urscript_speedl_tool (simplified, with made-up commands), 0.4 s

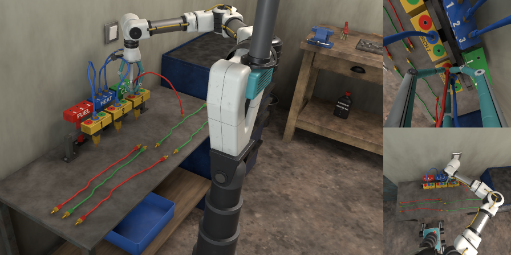R -202 750 1468, 0 100 0, -11 0 99, 13, tips 0 -12 198, 10 7 198, -12 9 199. Base. Camera 929, 4 53 85, 100 -8 0

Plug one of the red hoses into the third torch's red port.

speedl(in_tool([0.002, -0.003, -0.005, 0.00, 0.00, 0.00]), a=5)
rq_move(245)
set_thumb([0.000, 0.010, 0.000])
set_index([-0.013, -0.009, -0.001])
set_middle([0.008, -0.008, -0.003])
set_base([0.000, 0.000, 0.000])
